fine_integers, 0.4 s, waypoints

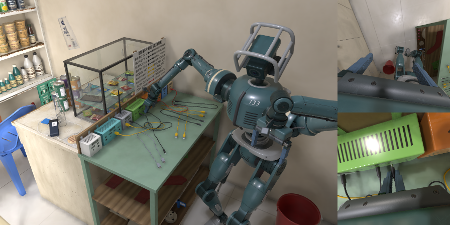R 245 -689 828, 17 -36 -92, -91 -43 0, 10. L 307 281 1174, 0 0 -100, 0 -100 0, 110. Base. Camera 1037 673 1800, -50 -69 -53, -82 58 2
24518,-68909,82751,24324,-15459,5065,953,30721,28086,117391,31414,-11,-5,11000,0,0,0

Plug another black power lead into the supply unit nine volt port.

25019,-69887,82991,24189,-15384,5204,0,30727,28069,117411,31417,-15,-4,11000,-5,-3,-5
